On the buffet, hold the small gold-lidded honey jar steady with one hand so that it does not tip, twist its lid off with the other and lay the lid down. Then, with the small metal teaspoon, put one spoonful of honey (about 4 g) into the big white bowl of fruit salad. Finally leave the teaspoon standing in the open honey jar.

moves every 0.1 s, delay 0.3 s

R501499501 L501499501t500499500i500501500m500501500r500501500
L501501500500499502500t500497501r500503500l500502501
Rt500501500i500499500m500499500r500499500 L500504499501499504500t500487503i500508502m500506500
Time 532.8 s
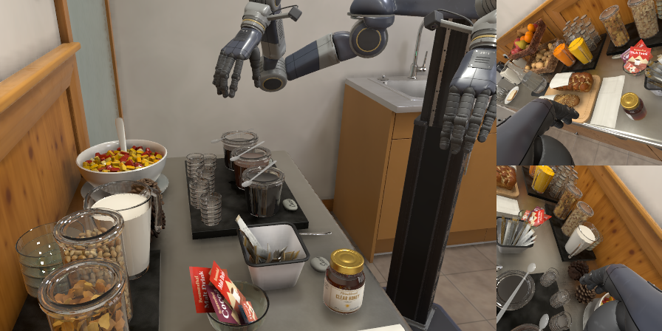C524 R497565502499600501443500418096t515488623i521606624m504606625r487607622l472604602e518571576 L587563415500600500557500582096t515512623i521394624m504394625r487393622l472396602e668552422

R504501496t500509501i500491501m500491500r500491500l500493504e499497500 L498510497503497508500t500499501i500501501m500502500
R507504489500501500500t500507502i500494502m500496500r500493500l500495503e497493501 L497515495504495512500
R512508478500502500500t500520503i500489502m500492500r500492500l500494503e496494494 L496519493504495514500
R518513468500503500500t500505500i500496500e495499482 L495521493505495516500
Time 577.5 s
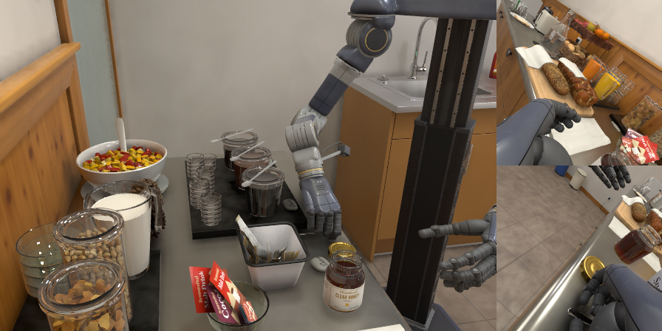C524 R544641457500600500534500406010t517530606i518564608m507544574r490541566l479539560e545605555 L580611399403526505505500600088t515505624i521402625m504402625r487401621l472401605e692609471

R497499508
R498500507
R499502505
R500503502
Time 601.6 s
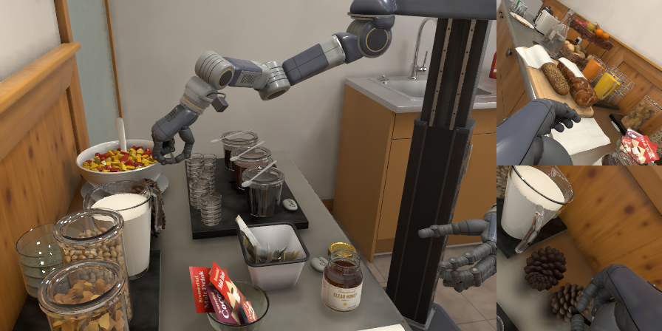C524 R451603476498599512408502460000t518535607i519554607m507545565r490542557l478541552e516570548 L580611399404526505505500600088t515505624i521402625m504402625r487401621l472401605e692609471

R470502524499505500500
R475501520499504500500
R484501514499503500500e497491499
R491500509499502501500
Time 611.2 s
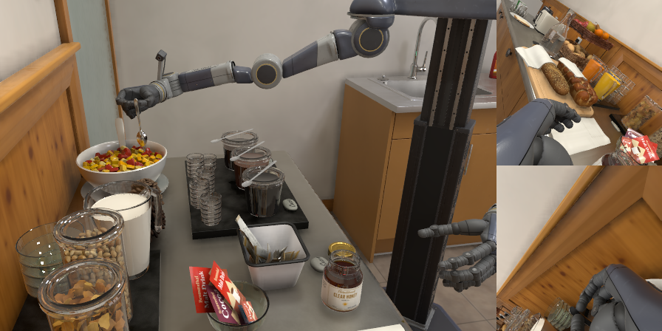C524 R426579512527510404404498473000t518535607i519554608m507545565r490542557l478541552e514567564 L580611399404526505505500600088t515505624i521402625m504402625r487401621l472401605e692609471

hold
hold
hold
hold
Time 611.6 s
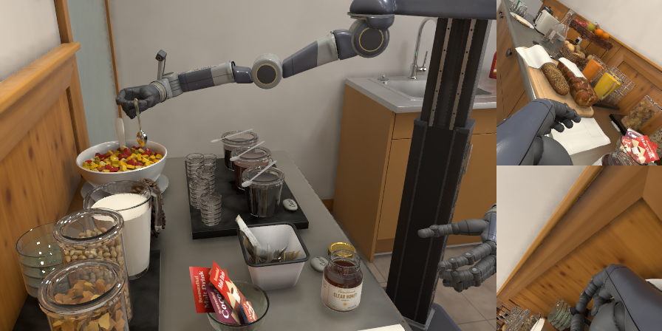C524 R426579512527510404404498473000t518535607i519554608m507545565r490542557l478541552e514567564 L580611399404526505505500600088t515505624i521402625m504402625r487401621l472401605e692609471

hold
hold
hold
hold
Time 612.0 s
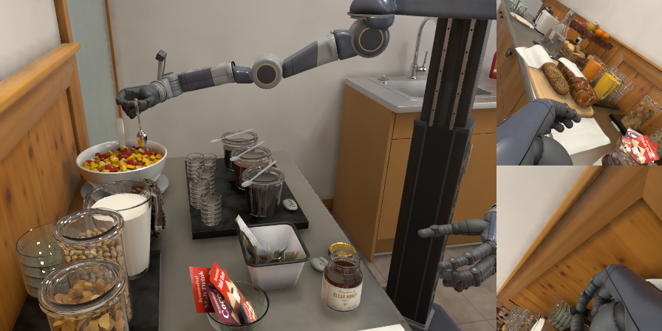C524 R426579512527510404404498473000t518535607i519554608m507545565r490542557l478541552e514567564 L580611399404526505505500600088t515505624i521402625m504402625r487401621l472401605e692609471

hold
hold
hold
hold
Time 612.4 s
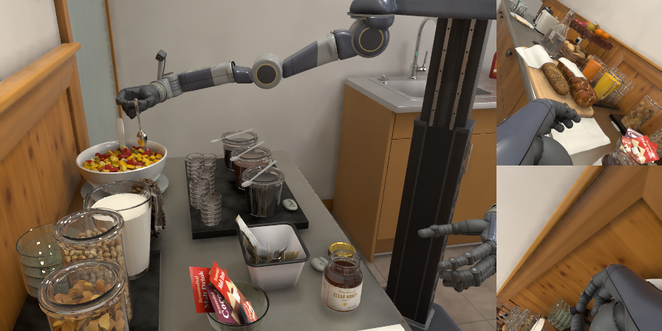C524 R426579512527510404404498473000t518535607i519554608m507545565r490542557l478541552e514567564 L580611399404526505505500600088t515505624i521402625m504402625r487401621l472401605e692609471

hold
hold
hold
hold
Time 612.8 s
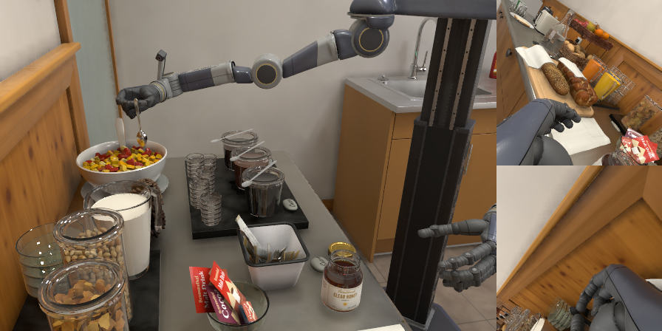C524 R426579512527510404404498473000t518535607i519554608m507545565r490542557l478541552e514567564 L580611399404526505505500600088t515505624i521402625m504402625r487401621l472401605e692609471

hold
hold
hold
hold
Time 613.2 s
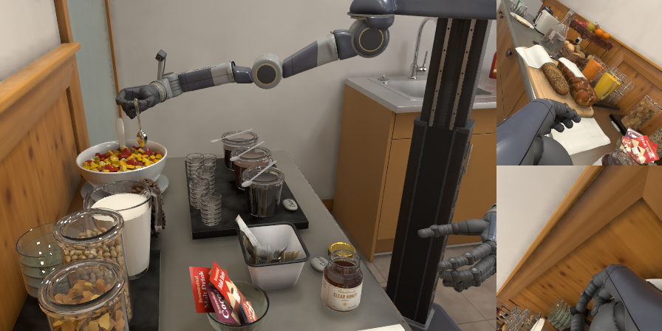C524 R426579512527510404404498473000t518535607i519554608m507545565r490542557l478541552e514567564 L580611399404526505505500600088t515505624i521402625m504402625r487401621l472401605e692609471

hold
hold
hold
hold
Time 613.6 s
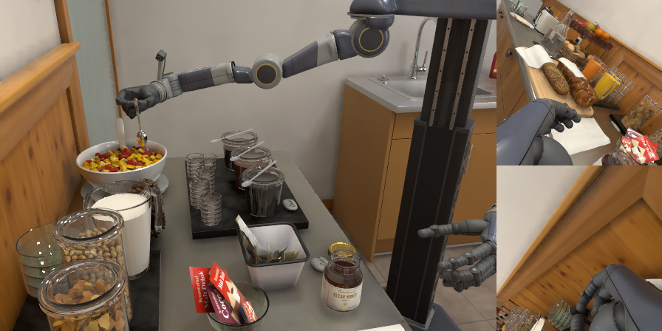C524 R426579512527510404404498473000t518535607i519554608m507545565r490542557l478541552e514567564 L580611399404526505505500600088t515505624i521402625m504402625r487401621l472401605e692609471

hold
hold
hold
hold
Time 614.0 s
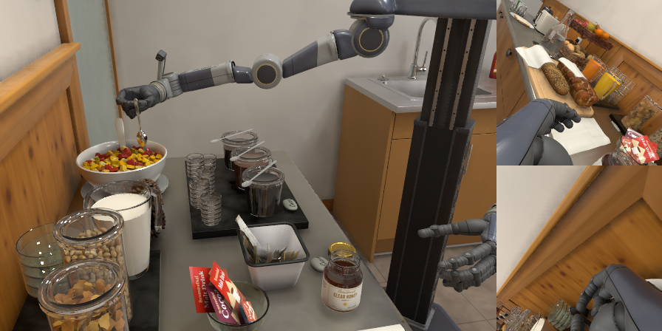C524 R426579512527510404404498473000t518535607i519554608m507545565r490542557l478541552e514567564 L580611399404526505505500600088t515505624i521402625m504402625r487401621l472401605e692609471

hold
hold
hold
hold
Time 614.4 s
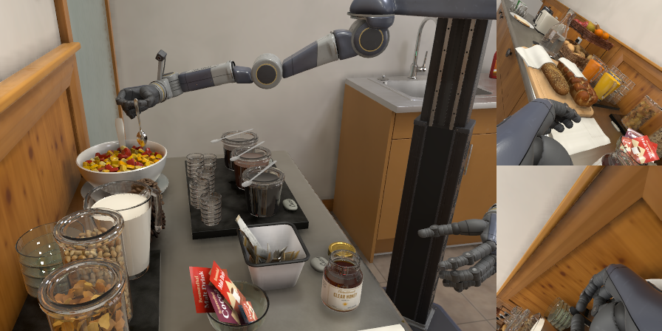C524 R426579512527510404404498473000t518535607i519554608m507545565r490542557l478541552e514567564 L580611399404526505505500600088t515505624i521402625m504402625r487401621l472401605e692609471

hold
hold
hold
hold
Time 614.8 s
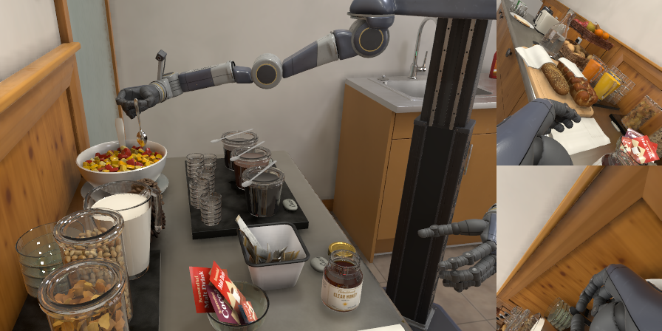C524 R426579512527510404404498473000t518535607i519554608m507545565r490542557l478541552e514567564 L580611399404526505505500600088t515505624i521402625m504402625r487401621l472401605e692609471

hold
hold
hold
hold
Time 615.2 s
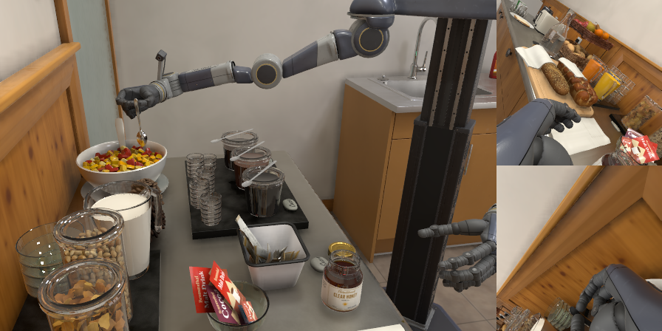C524 R426579512527510404404498473000t518535607i519554608m507545565r490542557l478541552e514567564 L580611399404526505505500600088t515505624i521402625m504402625r487401621l472401605e692609471

hold
hold
hold
hold
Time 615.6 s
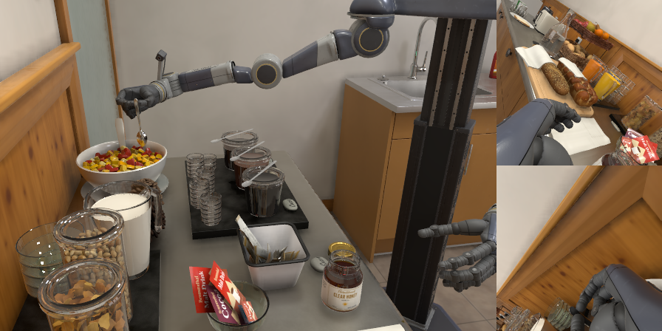C524 R426579512527510404404498473000t518535607i519554608m507545565r490542557l478541552e514567564 L580611399404526505505500600088t515505624i521402625m504402625r487401621l472401605e692609471

hold
hold
hold
hold
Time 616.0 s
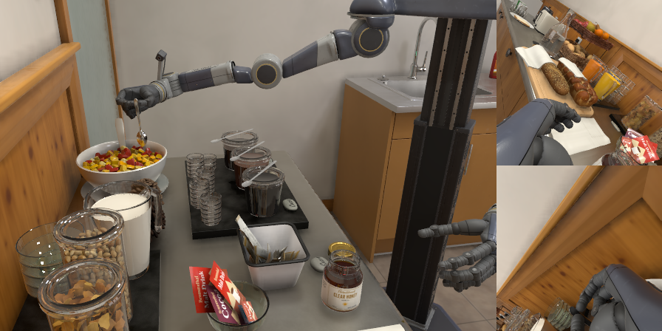C524 R426579512527510404404498473000t518535607i519554608m507545565r490542557l478541552e514567564 L580611399404526505505500600088t515505624i521402625m504402625r487401621l472401605e692609471

hold
hold
hold
hold
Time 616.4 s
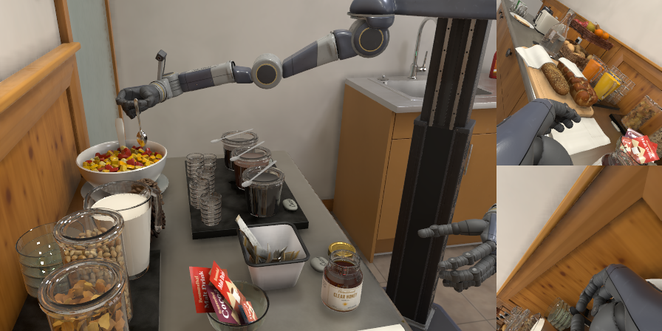C524 R426579512527510404404498473000t518535607i519554608m507545565r490542557l478541552e514567564 L580611399404526505505500600088t515505624i521402625m504402625r487401621l472401605e692609471

hold
hold
hold
hold
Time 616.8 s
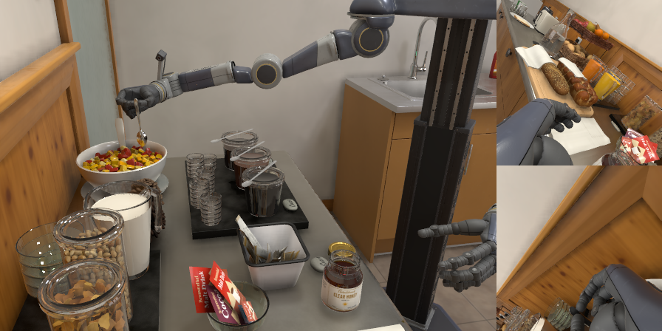C524 R426579512527510404404498473000t518535607i519554608m507545565r490542557l478541552e514567564 L580611399404526505505500600088t515505624i521402625m504402625r487401621l472401605e692609471

hold
hold
hold
hold
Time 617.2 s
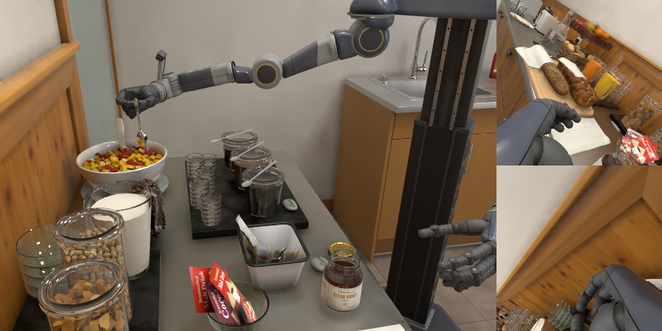C524 R426579512527510404404498473000t518535607i519554608m507545565r490542557l478541552e514567564 L580611399404526505505500600088t515505624i521402625m504402625r487401621l472401605e692609471

hold
hold
hold
hold
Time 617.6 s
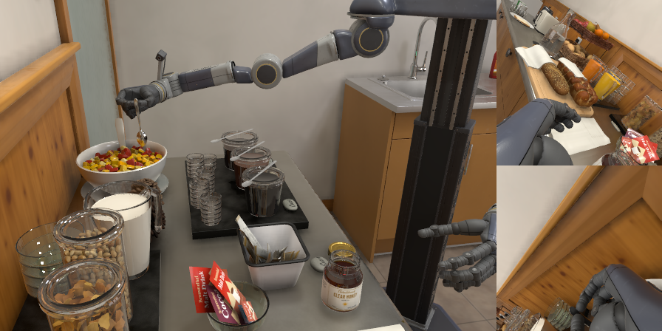C524 R426579512527510404404498473000t518535607i519554608m507545565r490542557l478541552e514567564 L580611399404526505505500600088t515505624i521402625m504402625r487401621l472401605e692609471

hold
hold
hold
hold
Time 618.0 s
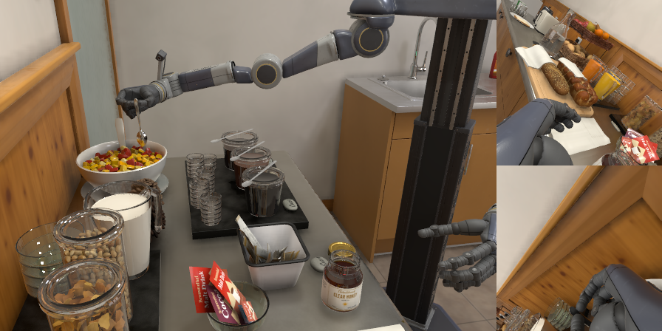C524 R426579512527510404404498473000t518535607i519554608m507545565r490542557l478541552e514567564 L580611399404526505505500600088t515505624i521402625m504402625r487401621l472401605e692609471

hold
Rt499505497
hold
hold
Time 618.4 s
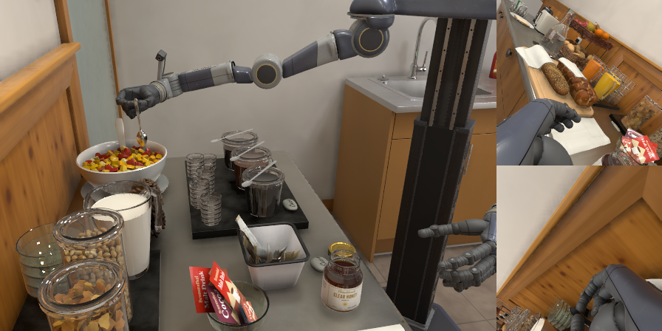C524 R426579512527510404404498473000t518535607i519554608m507545565r490542557l478541552e514567564 L580611399404526505505500600088t515505624i521402625m504402625r487401621l472401605e692609471

hold
hold
hold
hold
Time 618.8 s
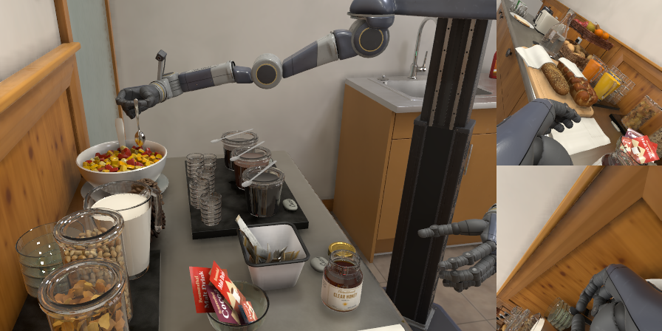C524 R426579512527510404404498473000t517535606i519554608m507545565r490542557l478541552e514567564 L580611399404526505505500600088t515505624i521402625m504402625r487401621l472401605e692609471

hold
hold
hold
hold
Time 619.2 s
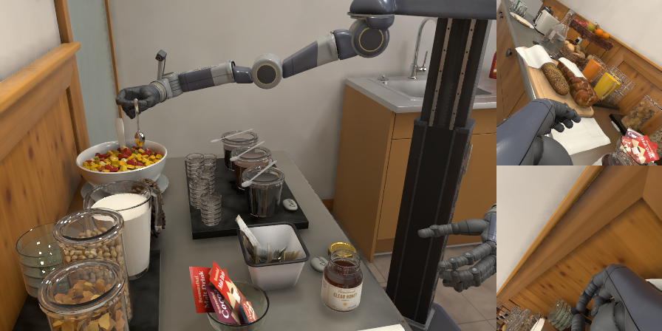C524 R426579512527510404404498473000t517535606i519554608m507545565r490542557l478541552e514567564 L580611399404526505505500600088t515505624i521402625m504402625r487401621l472401605e692609471

hold
hold
R504498497502499501500
R506498494504499502500
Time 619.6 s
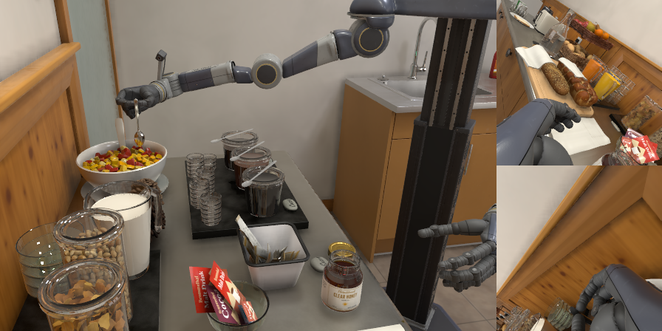C524 R426579512527510404404498473000t517535606i519554608m507545565r490542557l478541552e514567564 L580611399404526505505500600088t515505624i521402625m504402625r487401621l472401605e692609471

R510497488507500502500
R514495482511500503500e514530501
R518494476514500504500
R521493473516500505500
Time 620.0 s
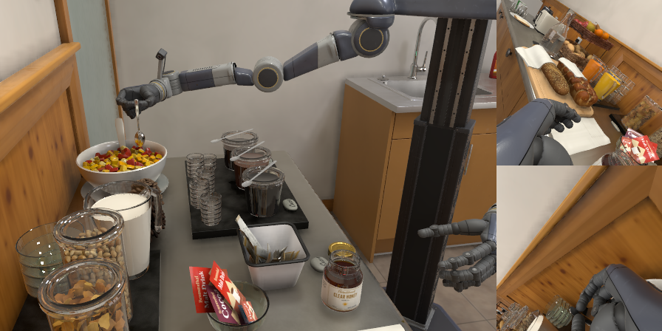C524 R428579509527516405404498472000t517535606i519554608m507545565r490542557l478541552e517573563 L580611399404526505505500600088t515505624i521402625m504402625r487401621l472401605e692609471

R522492472517500506500t500504499
R522492471517499506500
R524493470515499505500
R526495470514500504500
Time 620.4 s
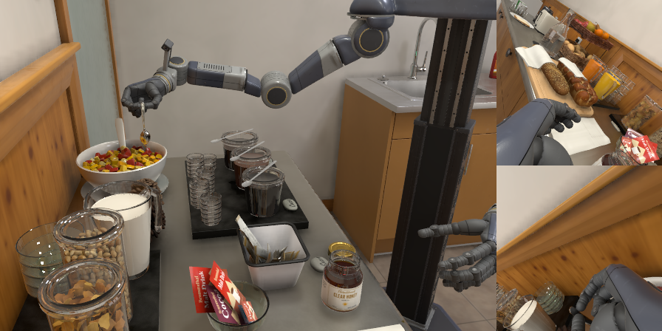C524 R435578498525540412404498472000t517535606i519554608m507545565r490542557l478541552e522582563 L580611399404526505505500600088t515505624i521402625m504402625r487401621l472401605e692609471

R528496469511500503500e502503497
R531497468508499503500
R535498467
R538498466502498500500
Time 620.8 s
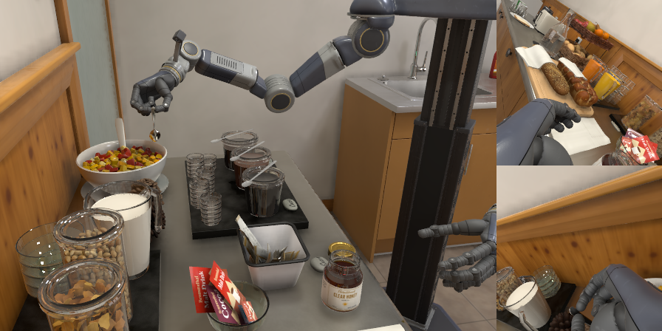C524 R446577484523559422404499471000t517535607i519554608m507545565r490542557l478541552e523584562 L580611399404526505505500600088t515505624i521402625m504402625r487401621l472401605e692609471

R539499465
R539499465501499500500e506508490
R540500465501499501500e505506489
R539499466e505505486
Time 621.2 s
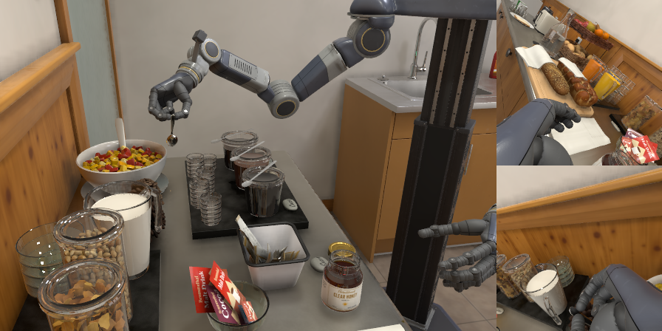C524 R461577469523563426405499469000t517535607i519554608m507545565r490542557l478541552e526588558 L580611399404526505505500600088t515505624i521402625m504402625r487401621l472401605e692609471

R539499466500499500500e505504484
R539500466501498500500e504502483
R539500466e504501481
R539499466e504500479
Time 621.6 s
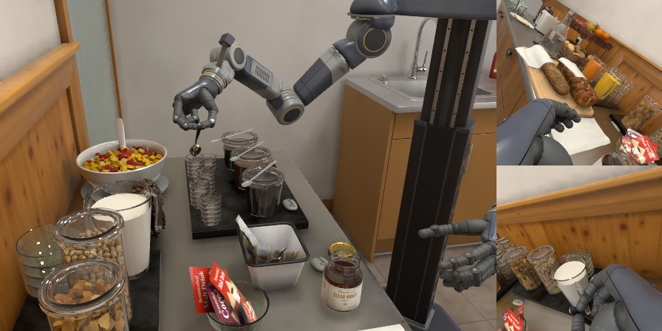C524 R477577453524564426405499469000t517535607i519554608m507545565r490542557l478541552e528591552 L580611399404526505505500600088t515505624i521402625m504402625r487401621l472401605e692609471

R539500465501499500500e503499478
R539500465e503497477
R538499466
R538499466500499501500
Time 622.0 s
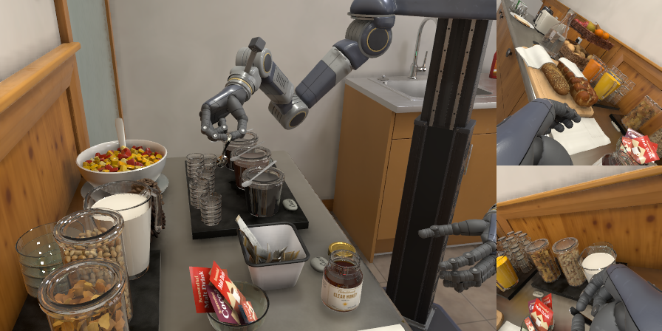C524 R494578437525565428406499467000t517535607i519554608m507545565r490542557l478541552e530591544 L580611399404526505505500600088t515505624i521402625m504402625r487401621l472401605e692609471

R539500466501499501500
R539500467501499500500e506491473
R538501468499499500500e507492475
R537502469497499499500
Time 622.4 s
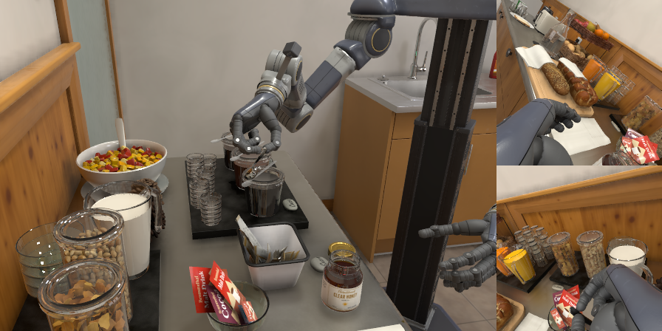C524 R510578421525565429406499466000t517535607i519554608m507545565r490542557l478541552e532589532 L580611399404526505505500600088t515505624i521402625m504402625r487401621l472401605e692609471

R536504471494500498500
R535506474492500497500
R534509476489500496500
R533509478488500496500e519511493
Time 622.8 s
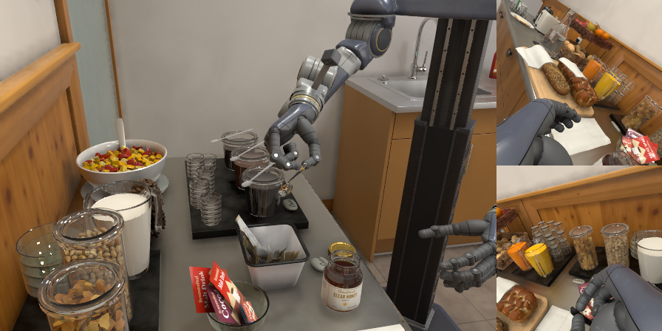C524 R526579406527562426406499465000t517535607i519554608m507545565r490542557l478541552e536588522 L580611399403526505505500600088t515505624i521402625m504402625r487401621l472401605e692609471

R529509481489500496500e516509495
R524507485490500496500
R517505490493500497500
R510503494495500498500
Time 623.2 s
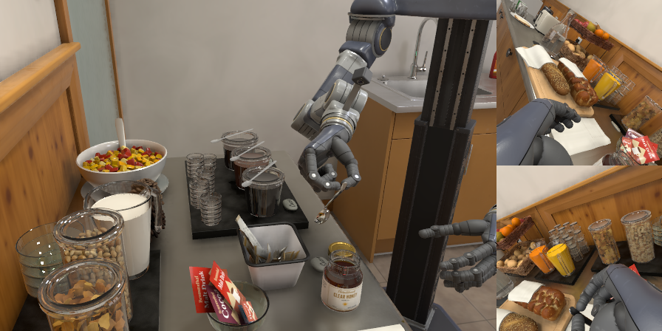C524 R540582395530547417407498464000t517535607i519554608m507545565r490542557l478541552e545592519 L580611399403526505505500600088t515505624i521402625m504402625r487401621l472401605e692609471

R505501498
hold
hold
R500499501
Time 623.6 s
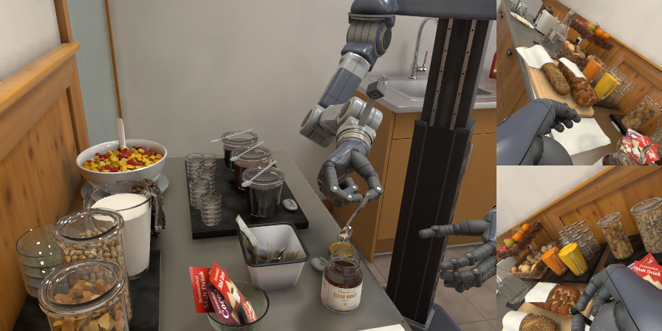C524 R545584391532540414407498464000t517535607i519554608m507545565r490542557l478541552e549595517 L580611399403526505505500600088t515505624i521402625m504402625r487401621l472401605e692609471

R500499501
hold
hold
hold
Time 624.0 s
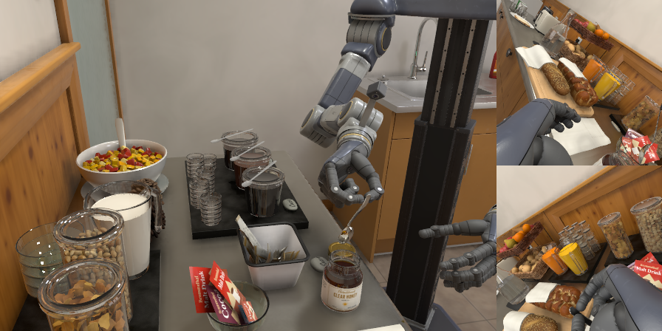C524 R545584391532540414407498464000t517535607i519554608m507545565r490542557l478541552e549595517 L580611399403526505505500600088t515505624i521402625m504402625r487401621l472401605e692609471

hold
hold
hold
hold
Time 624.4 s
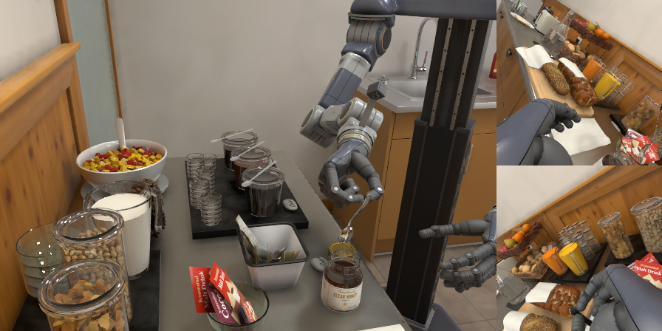C524 R545584391532540414407498464000t517535607i519554608m507545565r490542557l478541552e549595517 L580611399403526505505500600088t515505624i521402625m504402625r487401621l472401605e692609471

hold
hold
hold
hold
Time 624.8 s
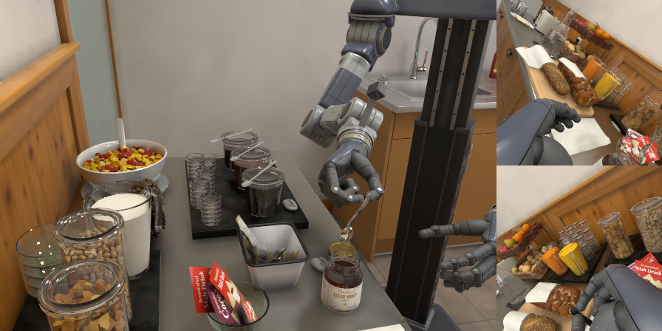C524 R545584391532540414407498464000t517535607i519554608m507545565r490542557l478541552e549595517 L580611399403526505505500600088t515505624i521402625m504402625r487401621l472401605e692609471

hold
hold
hold
hold
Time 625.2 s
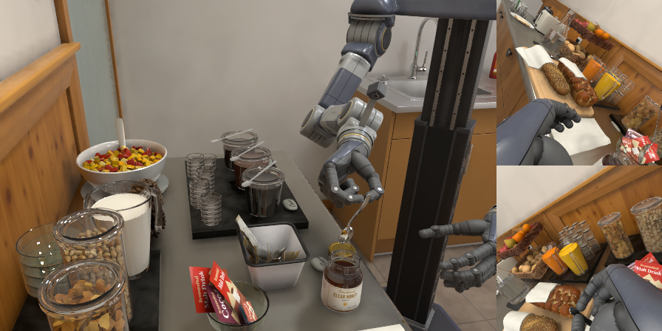C524 R545584391532540414407498464000t517535607i519554608m507545565r490542557l478541552e549595517 L580611399403526505505500600088t515505624i521402625m504402625r487401621l472401605e692609471

hold
hold
hold
hold
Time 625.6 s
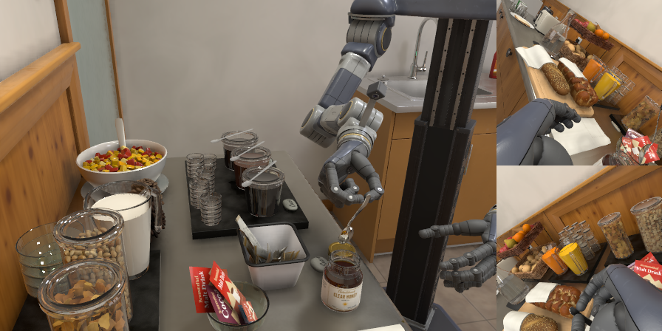C524 R545584391532540414407498464000t517535607i519554608m507545565r490542557l478541552e549595517 L580611399403526505505500600088t515505624i521402625m504402625r487401621l472401605e692609471

hold
hold
hold
hold
